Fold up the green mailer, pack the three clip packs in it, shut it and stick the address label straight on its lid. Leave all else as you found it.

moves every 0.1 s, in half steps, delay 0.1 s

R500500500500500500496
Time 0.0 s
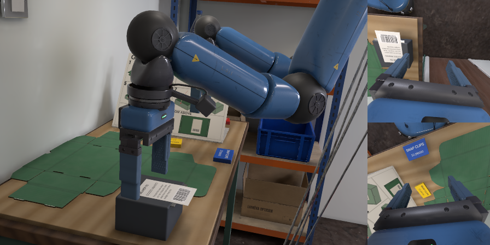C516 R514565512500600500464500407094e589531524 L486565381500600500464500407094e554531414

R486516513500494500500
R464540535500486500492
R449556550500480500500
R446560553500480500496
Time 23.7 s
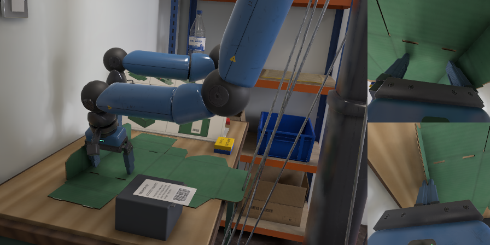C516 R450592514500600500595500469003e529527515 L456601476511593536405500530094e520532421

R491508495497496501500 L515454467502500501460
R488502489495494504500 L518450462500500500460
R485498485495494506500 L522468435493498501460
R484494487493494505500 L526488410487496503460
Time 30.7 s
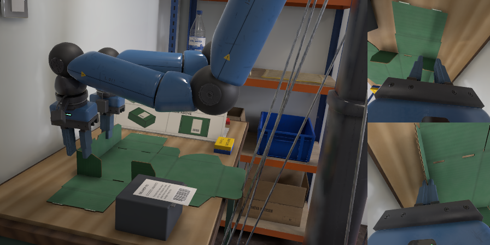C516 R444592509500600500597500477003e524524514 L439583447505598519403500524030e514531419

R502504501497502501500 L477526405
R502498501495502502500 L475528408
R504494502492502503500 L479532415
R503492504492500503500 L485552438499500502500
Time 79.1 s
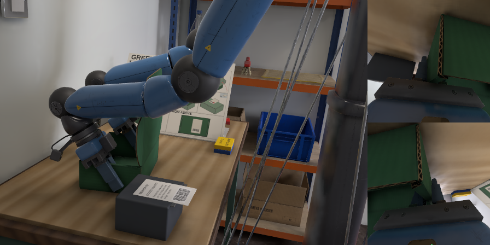C516 R474596500559581494511500599017e512517511 L466599444556582492511502599014e505527424

hold
R505512503507498499508
hold
hold
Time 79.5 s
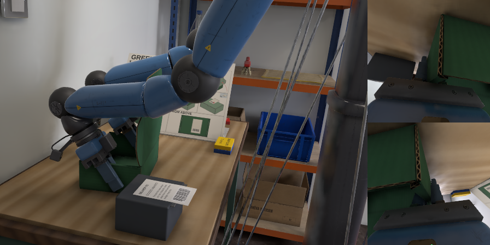C516 R474596500559581495510499599016e512517511 L466599444556582492511502599014e504527424

R502506501504498500500
R499500502504498502476
R501500503506500501500
R500500504510500498500
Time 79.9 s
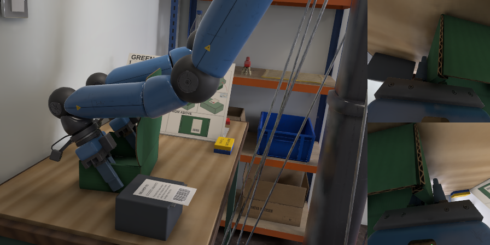C516 R475598500559581498509496599024e512517510 L466599444557582492511502599014e504527424

hold
hold
R501502498503498499500
R501502498500498500500
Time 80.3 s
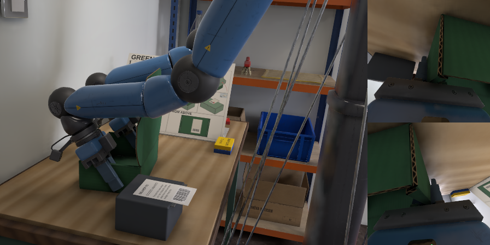C516 R474597500559581499510494599014e512517510 L466599444556582492510502599014e504527424

R501502498497498501500
R501502498496498498500
hold
hold
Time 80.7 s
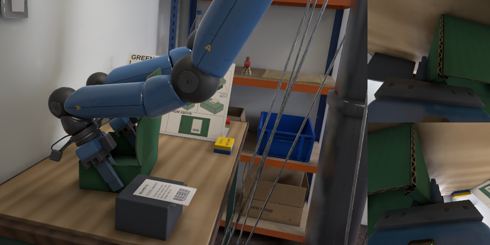C516 R474598500559581495511498599013e512517510 L466599444556582492510502599014e504527424

R500508500501498498504
R500516500
R500520500
R502524501503498499500
R502524501504498497504
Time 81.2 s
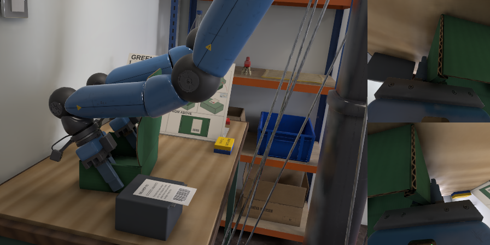C516 R474598500558581495511499599014e511516511 L466599444556582493510502599014e504527424

R504522500503498495500
hold
hold
R507518499
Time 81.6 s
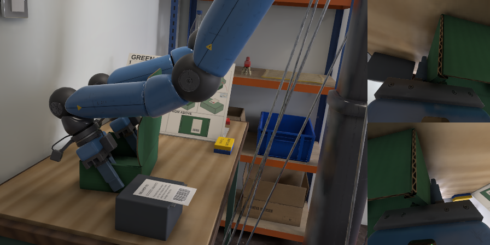C516 R474600500555583496510498599014e512517511 L466599444556582493510502600014e504527424

hold
hold
R509508500502498488490 L500500500496502495523
R509498500
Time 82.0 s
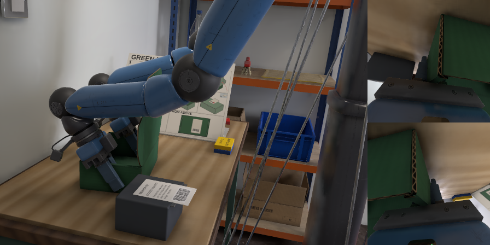C516 R474600500555584496511498599013e513517511 L466599444556582493510502600014e504527424

R509496500 L500498500
R509498500503498490500 L498498499498500499500
L484486501503502511500
L468468501507502526500
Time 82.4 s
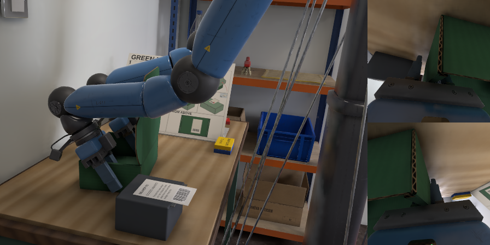C516 R474599500557582496511498599013e513518510 L466599444557582492509503600037e505527424

L461454502506500532500
R509502500 L462448500503500533500
L468444497502496535500
L476444490501492532500
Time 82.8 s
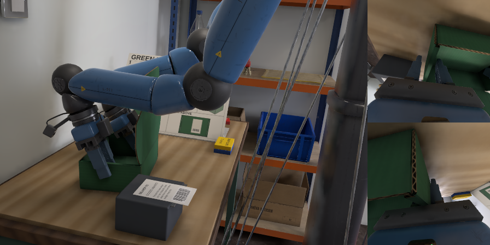C516 R474599500557582496511498599013e512517510 L458590445537593496510500600037e512530421

L483456467497482523500
R509500500503500495500 L486472443494474515500
R511486497503506495500 L488488431495470509500
R513472493502516496500 L488498431496466507500
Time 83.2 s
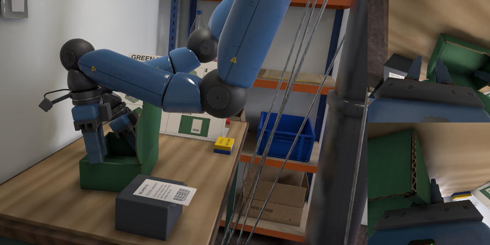C516 R474599500558582495511498599013e513518510 L453580438518598498497503600037e519532418

R514476487503526499500 L490502432497466505500
R518488482501534498500 L489504434497466505500
R518494478498536499500 L488504435495466504500
R516496477498536499500 L488504435495466504500
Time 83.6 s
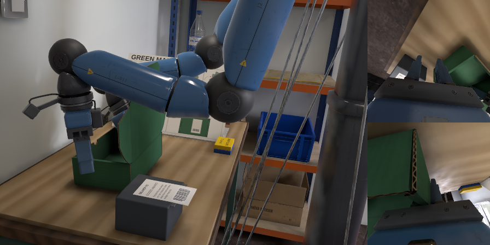C516 R478595497557581486529496596013e520522512 L451580423514599501471503596037e521533414

R513498475500536500500 L489506434497466505500
R510498472499538502500 L489506434497466505500
R509498469499538502500 L489504434497466505500
R509498469498536499500 L488504435495466504500
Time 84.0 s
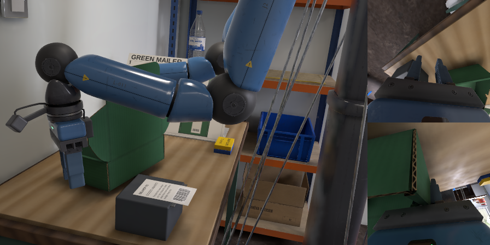C516 R480594492551581471555496584013e528527514 L448581408510599502447504585037e521533411

R506498467498536499500 L487504435495466504500
R502498465499536502500 L487504435497466505500
R502496465499536502500 L488504435497466505500
R502496465500536500500 L489504434497468505500
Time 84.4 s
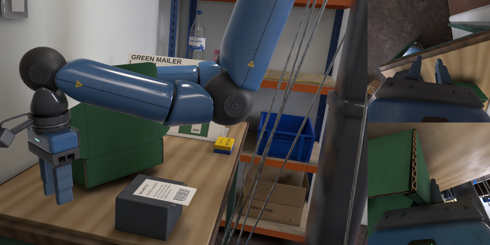C516 R482594484541581458576496565013e536530514 L445582394506600502427503568037e519533408

R501498467500536500500 L489504434497466505500
R501498467499536502500 L491504439495466504500
R500496469497536501500 L492502446495466504500
R502496470498536499500 L493500456498466504500
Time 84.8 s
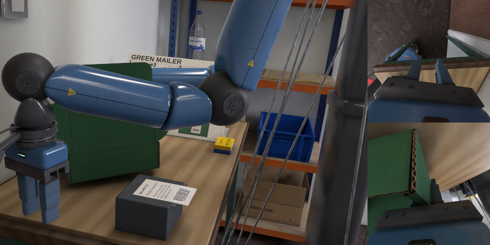C516 R482593477527581448591496541013e544532514 L442583380502600501412501547037e517532404

R500496469500538500500 L499498468499466502500
R498498470501538503500 L502496479497464501500
R497496471499536502500 L504494488497464501500
R494496472499536502500 L506494497499464502500
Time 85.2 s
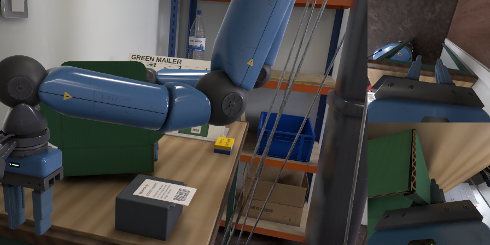C516 R481592470511581443599496514013e554534515 L442583372500600500402500521037e515531402

R490496472500536500500 L510494503500464500500
R487496473500536500500 L509494505500464500500
R484496474499536502500 L507494504500464500500
R483498476499536502500 L509494505500464500500
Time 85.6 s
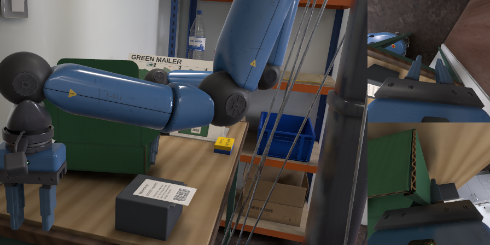C516 R479592464495581442599496486013e560535515 L443581372500600500400500493037e517532402

R481496476500536500500 L509492505500464500500
R480496478500536500500 L509492505500464500500
R477496479501538503500 L509494505500464500500
R475496483501538503500 L509494505500464500500
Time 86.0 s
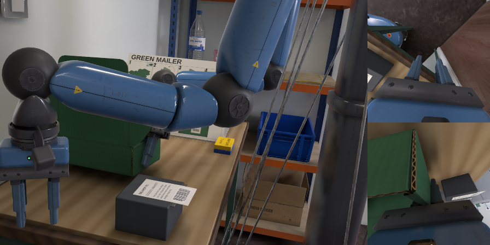C516 R475591458479581445591495459013e563535515 L445580373500600500406500466037e518532403

R472496484500536500500 L509494505500464500500
R471496487500536500500 L507494504500464500500
R470496489502536501500 L508494502500464500500
R472498490502534501500 L510494503500466500500
